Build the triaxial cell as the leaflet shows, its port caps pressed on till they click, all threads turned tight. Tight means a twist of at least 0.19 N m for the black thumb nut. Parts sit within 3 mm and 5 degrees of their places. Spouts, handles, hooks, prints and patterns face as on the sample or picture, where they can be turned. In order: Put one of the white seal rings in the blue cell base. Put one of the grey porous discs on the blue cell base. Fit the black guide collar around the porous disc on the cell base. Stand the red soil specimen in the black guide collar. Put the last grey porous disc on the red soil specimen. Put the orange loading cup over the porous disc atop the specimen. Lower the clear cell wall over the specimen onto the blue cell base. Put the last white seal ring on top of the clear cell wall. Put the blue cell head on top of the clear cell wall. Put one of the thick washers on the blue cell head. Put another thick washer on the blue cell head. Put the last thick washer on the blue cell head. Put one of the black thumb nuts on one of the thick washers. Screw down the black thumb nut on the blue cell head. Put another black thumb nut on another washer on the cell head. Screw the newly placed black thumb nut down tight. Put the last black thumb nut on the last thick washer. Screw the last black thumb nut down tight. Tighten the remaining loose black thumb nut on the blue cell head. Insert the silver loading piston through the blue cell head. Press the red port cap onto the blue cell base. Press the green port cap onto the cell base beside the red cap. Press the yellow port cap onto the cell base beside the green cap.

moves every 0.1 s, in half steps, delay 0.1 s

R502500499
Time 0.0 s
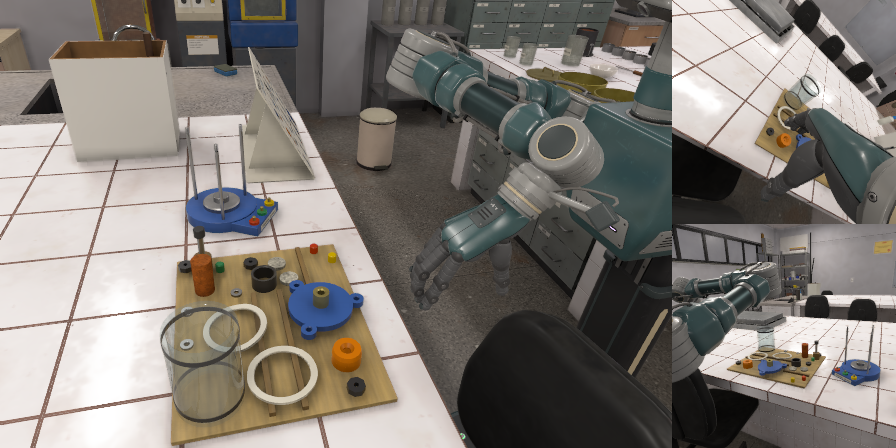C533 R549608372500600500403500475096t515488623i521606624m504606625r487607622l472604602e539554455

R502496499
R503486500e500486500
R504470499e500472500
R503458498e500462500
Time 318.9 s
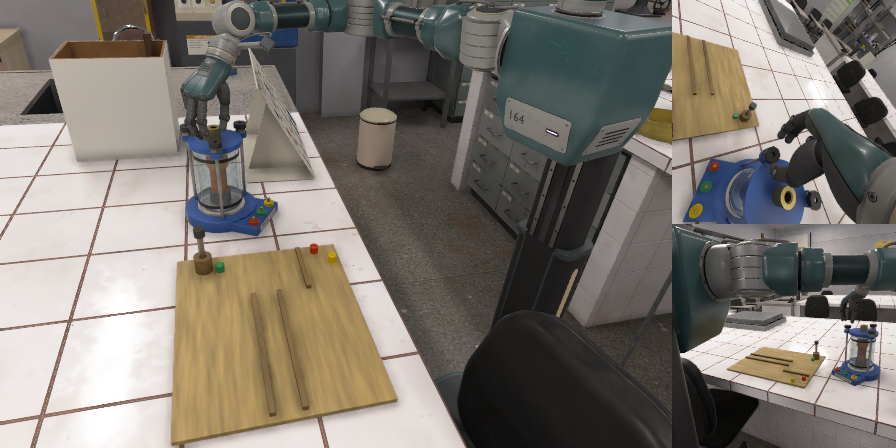C533 R439599483500600500449500414041t515519624i524574626m507575626r490540566l479539559e518550550

R503514498
R504528499501500502500
R504530499
R504524499500496500500
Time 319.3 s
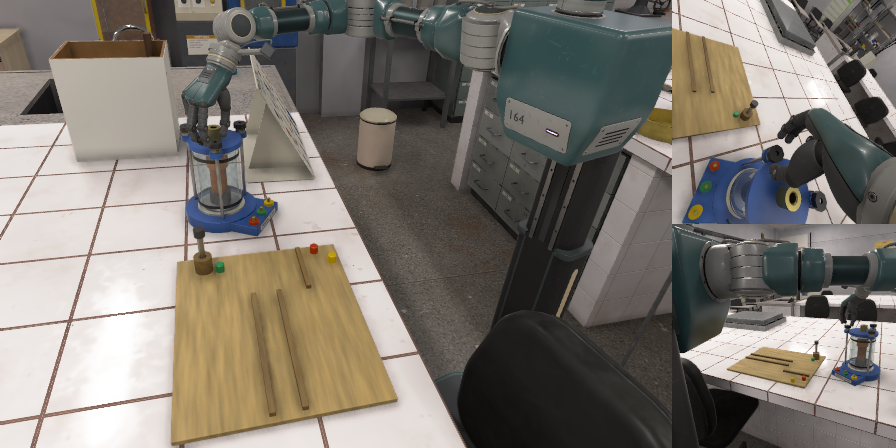C533 R439603483500600500449500414041t515519624i524574626m507575626r490540566l479539559e518551550

R504514499500480500500
R504504499500458500500
R503498498500434500500
R502498499500418500500
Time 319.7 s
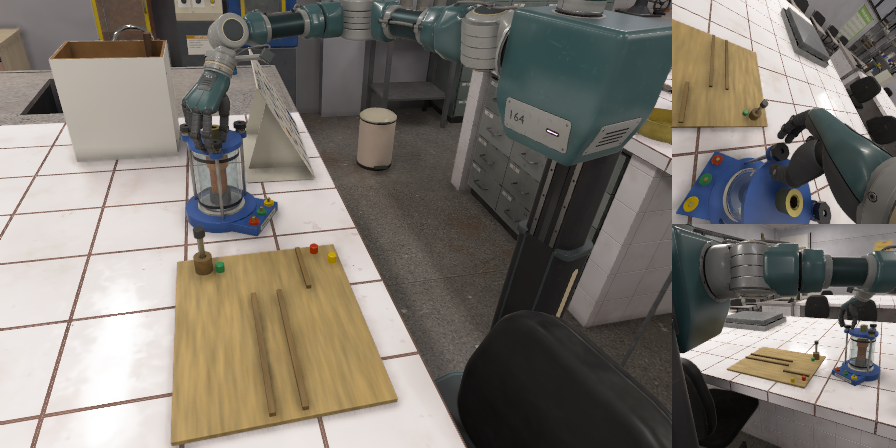C533 R439606483500600500470500405041t515519624i524574626m507575626r490540566l479539559e516552548

R502498499500426500500
R503498498500444500500
R504496499500470500500
hold
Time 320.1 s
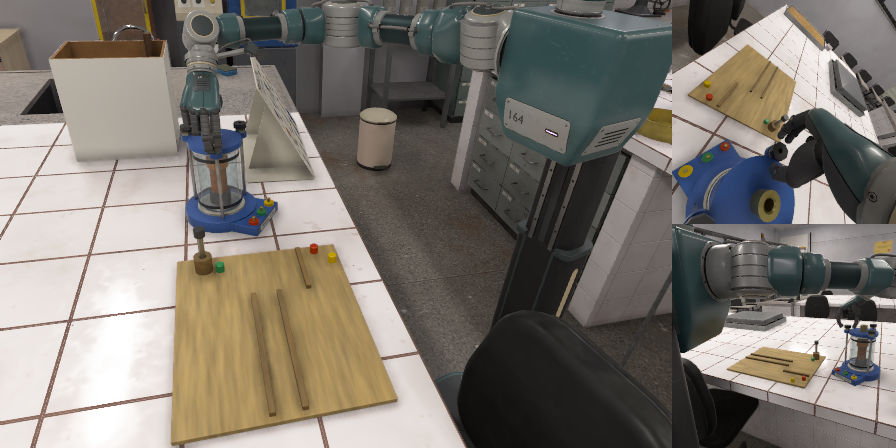C533 R439606483500600500518500402041t515519624i524574626m507575626r490540566l479539559e507555538

hold
Rt500502500i500496500m500497500
Rt500505500i500494500m500494500
Ri500494500
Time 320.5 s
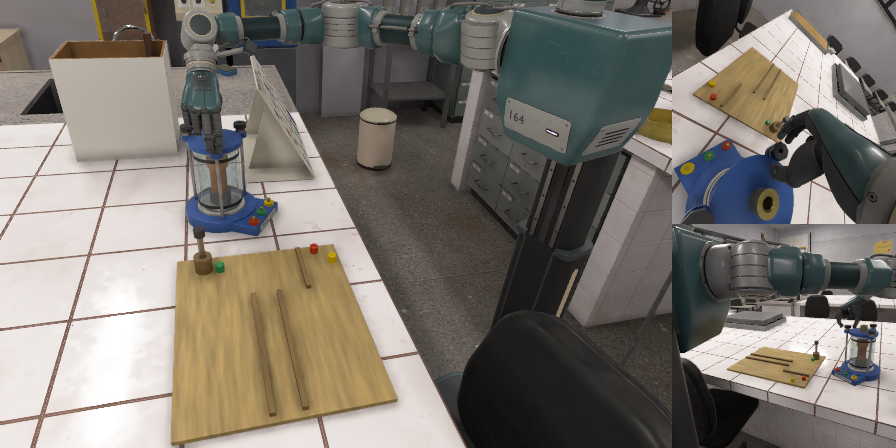C533 R439606483500600500519500402038t515520624i524572626m507574626r490540566l479539559e507555537

Rt500504500i500494500m500494500
R504498499t500504500i500494500m500494500
Ri500494500m500494500
Rt500504500i500498500m500494500
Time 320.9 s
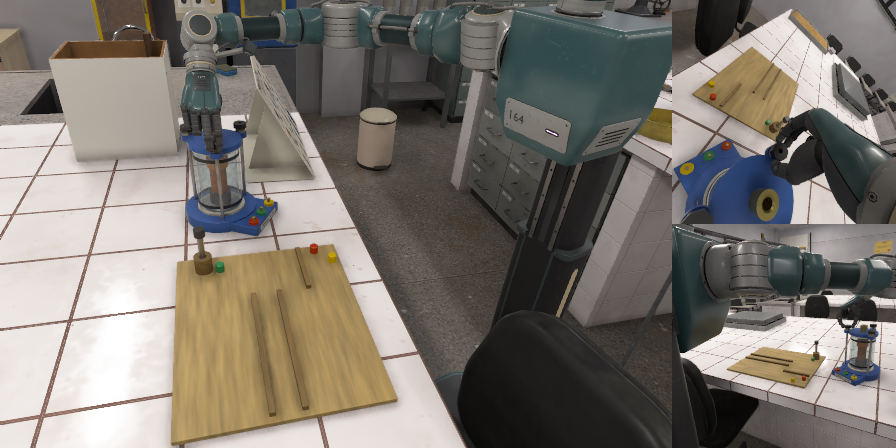C533 R439606483500600500519500402026t515525624i524566626m507566626r490540566l479539559e507555537

Rt500499500m500494499
Rt500506499i499494499m500497499
Rt501517495i498488496m499493496r500500497l500500498
Rt502527491i497484495m499488494
Rt502522493i498487495m499491495r500500497l501500497
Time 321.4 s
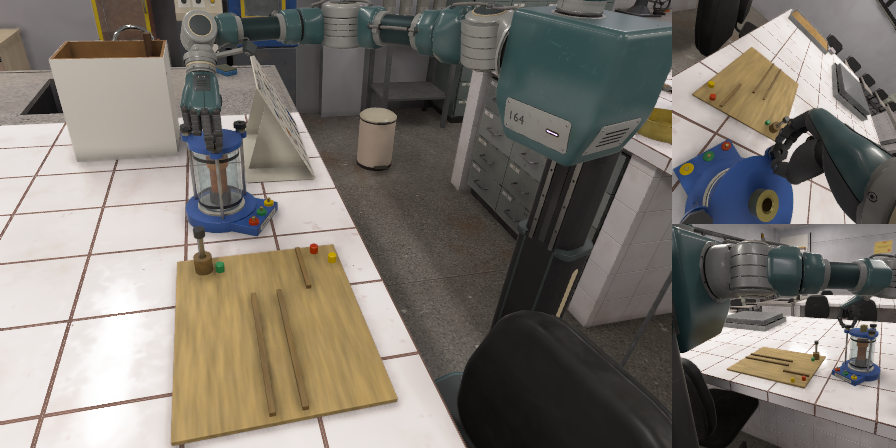C533 R439606483500600500519500402021t515527624i524564626m506562625r490540565l479539558e507555537

Ri498487496r500500497
Rr500500497l501501498
Rm500492497r500500497l500500498
hold
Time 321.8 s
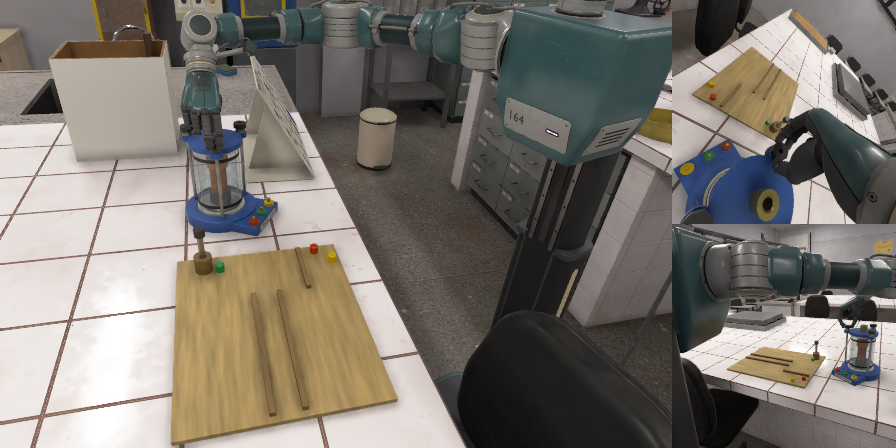C533 R439606483500600500519500402020t515528624i524564626m506562625r490540561l479540555e507555537

Rm500491497r500501497l500500498
hold
R504498499500510500500
R504498499500524500500i497486495r500501498l500501498
R504498499501540502500
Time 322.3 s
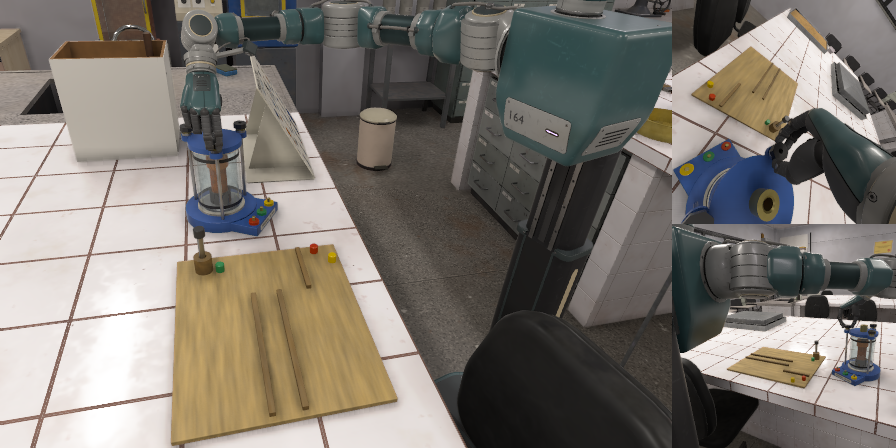C533 R439606483500600500516500401020t514528624i524564626m506562625r490541558l479540553e507555538

R504498499501550502500t504520494
R504498499500554500500t504523492i498485495m500490495r499501499l500501499
R504498499498554501500t505526491i498484495m500489495
R504498499498554501500t505529489i497482494m499487494r499501499
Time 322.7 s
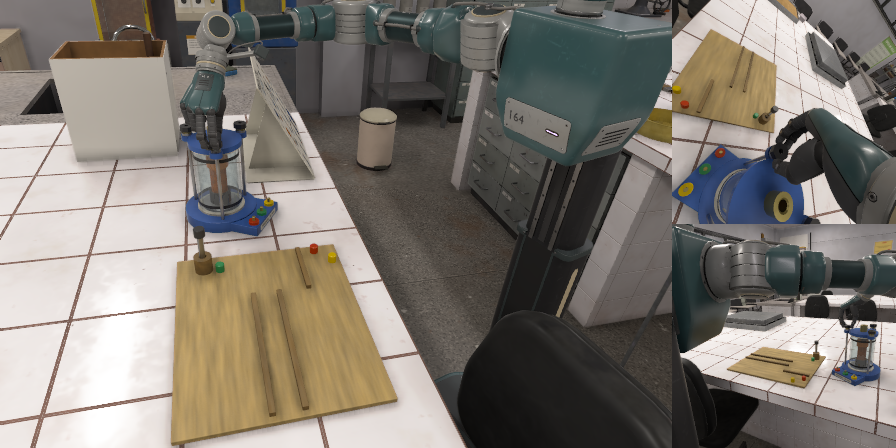C533 R439606483500600500482500402020t514527624i524564626m506562625r490542556l478541551e513554545

R504498499500556500500
R506500498500556500500r500501500
R503500498501554502500t506529489i498482493
R503498498501554502500
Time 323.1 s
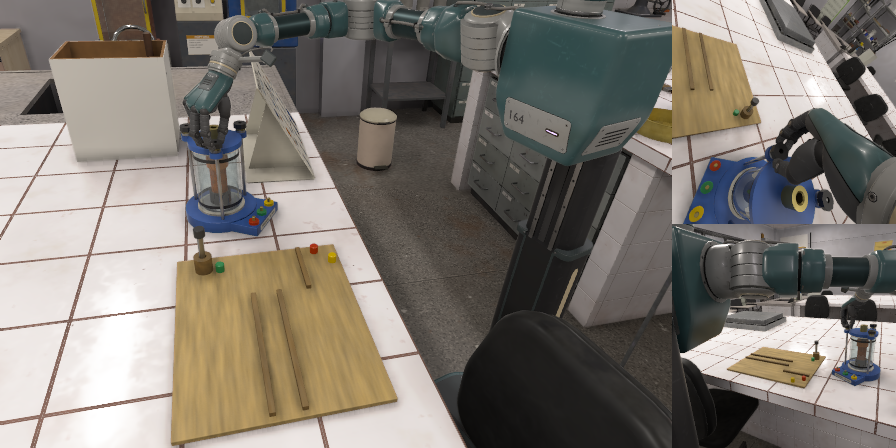C533 R439606483500600500444500417020t513528624i523564626m505562625r490543556l478542551e519552550

R503500498500556500500
R506500498500556500500
R506500498500554500500
R505500496502554499500e491496494
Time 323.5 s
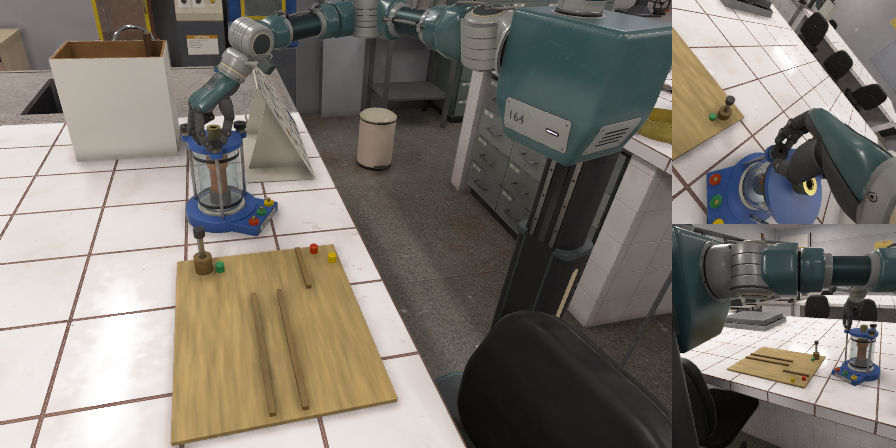C533 R439606483500600500415500447019t513528624i525563626m505561625r490543556l478542551e521551552

R505498496500556500500
R505498496501556502500
R505498496501556502500
R504498495500556500500
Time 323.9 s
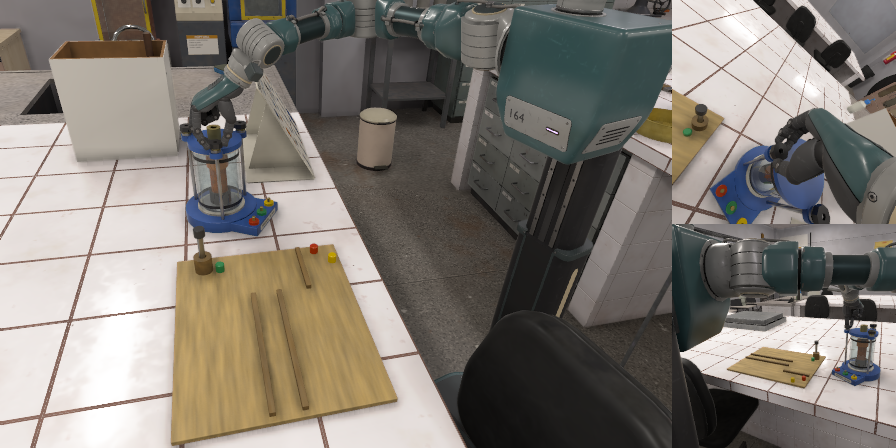C533 R439606483499600500401499486019t513528624i525563626m505561625r490543556l478542551e519551550

R502498496502554499500
R502498496502554499500t507529489i496482493m501489495e466500468
R502498496500556500500
R502496496500556500500
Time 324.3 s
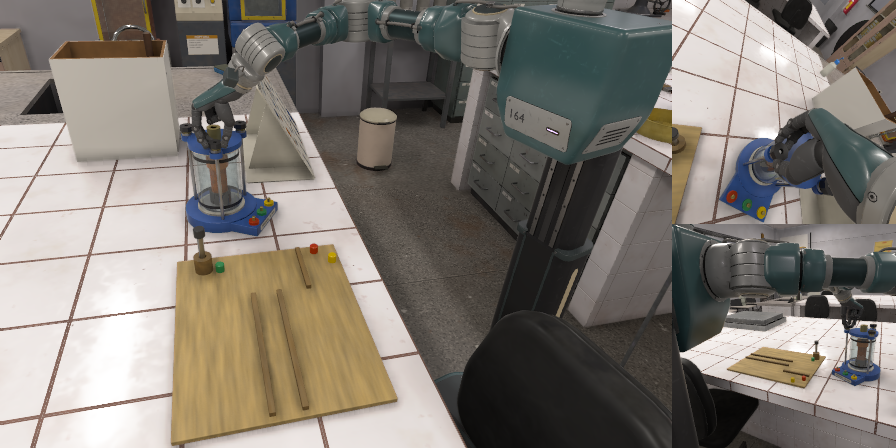C533 R439606483500600500404500526019t513528624i525563626m505561625r490543556l478542551e513552545

R502498496502554499500
R502498496502554499500
R501496494501556502500
R501496494501556502500
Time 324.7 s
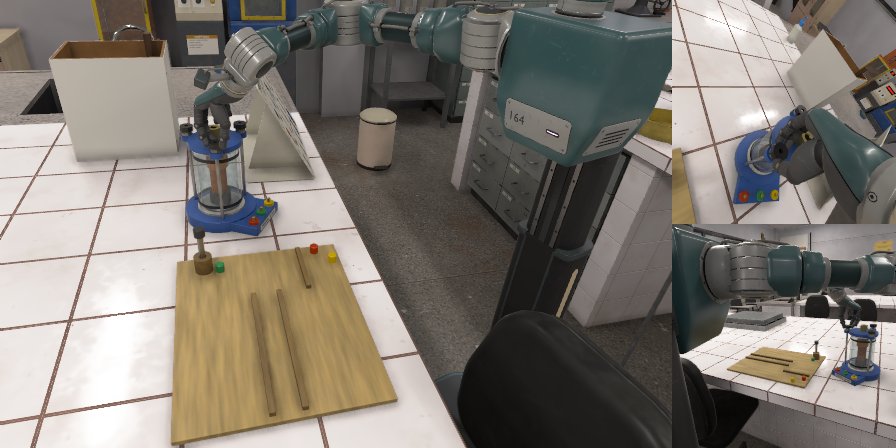C533 R439606484500600500422500563019t514528624i524563626m506561625r490543556l478542551e507553537

R501496494500556500500
R501496494500556500500
R499496496500554500500t509529489
R499496496500554500500e477496457
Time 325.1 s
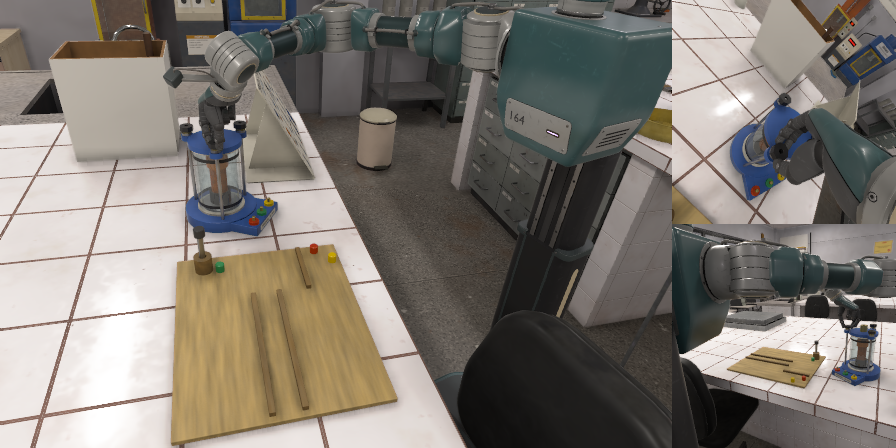C533 R440606483499600500455499589019t513528624i524563626m506562625r490543556l478542551e501555528

R499496496500554500500e480484460
R499496496500544500500e484478469
R499496496500532500500e489480476
R498494497500518500500
